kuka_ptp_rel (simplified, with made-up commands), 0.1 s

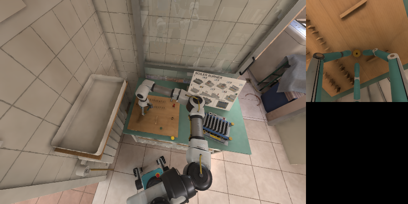R joints 95 37 -90 83 -92 89 137, 611 -128 50, 0 0 -100, 1 100 0, 37, tips 0 -25 200, 22 12 200, -22 13 200. Torso joints 245. Base. Camera 161 -31 991, 47 -18 -86, -36 -93 0

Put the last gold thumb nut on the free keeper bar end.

PTP_REL {A1 -0.41, A2 -0.08, A3 -0.14, A4 -0.16, A5 -0.28, A6 -0.41, A7 -0.07}
GRIP(37.1)
